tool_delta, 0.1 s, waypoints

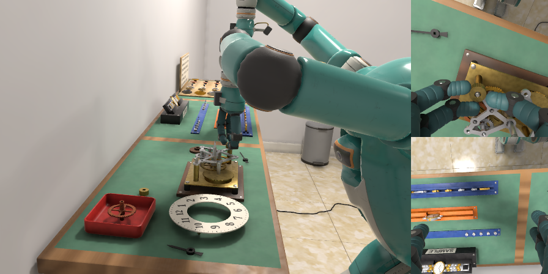R 123 143 1235, 0 100 0, -8 0 -100, 126, tips 0 -75 146, 12 74 147, -12 74 147. L 70 288 862, 0 100 1, 20 1 -98, 11, tips 0 16 129, 12 -18 132, -12 -7 127. Base. Camera 355, 1 30 96, 100 -5 0

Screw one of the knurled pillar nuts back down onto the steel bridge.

R500500500 L504500501500500500516t500506500i500497499m500481504 B501501500
